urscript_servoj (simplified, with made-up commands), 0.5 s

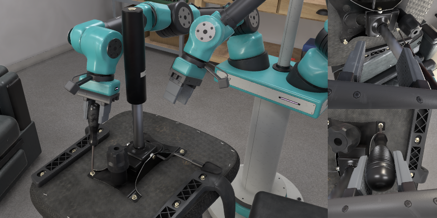R joints -5 73 19 161 -74 -17, 894 -113 969, 28 3 -96, 36 -93 7, 33. L joints -23 42 101 -56 24 -20, 720 16 1000, 47 -13 -87, 88 8 47, 49. Camera 1319 519 1450, -63 -57 -53, -67 74 0
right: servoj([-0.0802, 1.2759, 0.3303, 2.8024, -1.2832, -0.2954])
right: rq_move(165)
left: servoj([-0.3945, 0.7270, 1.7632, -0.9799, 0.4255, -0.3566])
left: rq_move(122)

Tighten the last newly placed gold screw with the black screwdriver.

right: servoj([-0.0784, 1.2851, 0.3179, 2.8098, -1.3019, 0.7566])
right: rq_move(255)
left: servoj([-0.3941, 0.7275, 1.7623, -0.9788, 0.4255, -0.3578])
